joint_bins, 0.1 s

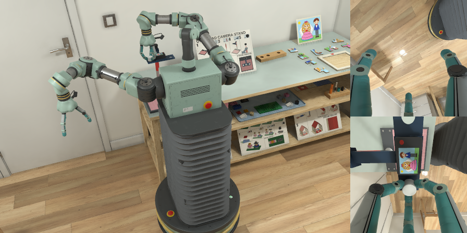R joints 118 -7 -94 67 -100 116 65, 461 120 325, 0 0 -100, -87 49 0, 23, tips 0 -19 146, 18 11 146, -16 9 146. L joints 102 42 65 113 29 127 66, 49 608 252, 0 0 -100, 0 -100 0, 142, tips 0 82 147, 71 -41 147, -71 -41 147. Torso joints 255. Base. Camera -1361 399 1216, 79 -17 -59, -27 -96 -7

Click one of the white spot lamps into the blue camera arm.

128 128 128 128 128 128 128 14 128 128 128 128 128 128 128 128 128 128 128 128 128 128 128 128 255 128 128 128 128 128 128 128 128 128 128 128 128 128
